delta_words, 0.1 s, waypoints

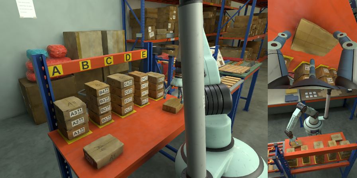R 281 478 1013, -13 98 -17, -59 -21 -78, 126, tips 0 -72 147, 61 36 148, -61 35 147. Base. Camera 545, -1 37 93, 100 2 0

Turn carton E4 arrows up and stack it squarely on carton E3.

R down 24 cw 1 close 5t500502499i498499499m502499499 B500500500
